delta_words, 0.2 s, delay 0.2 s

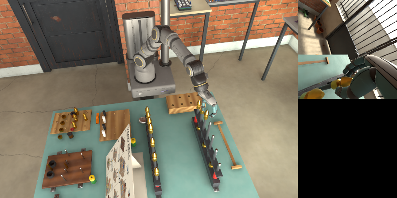R 231 820 671, -7 99 -14, 60 -7 -79, 33, tips 13 17 104, 20 62 105, 6 63 105. Base. Camera 1070, -4 73 68, 100 5 0

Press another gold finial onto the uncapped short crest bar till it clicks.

R left 23 up 54 away 6 cw 5 open 1t500500500i500500500m500500500 B500500500
